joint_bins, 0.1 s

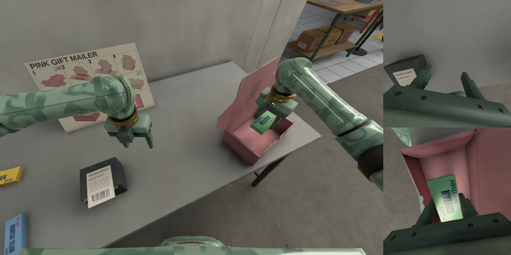R joints 57 37 -44 86 105 -131 -51, 533 -286 901, 0 0 -100, 76 65 0, 54. L joints 81 44 -85 118 112 -110 107, 413 173 927, 1 0 -100, -3 -100 0, 70. Torso joints 328. Base. Head 0 52. Camera 145 0 1357, 62 0 -79, 0 -100 0

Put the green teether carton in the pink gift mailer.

125 126 129 126 122 132 123 103 128 128 128 128 128 128 128 163 128 128 128 128 128 128
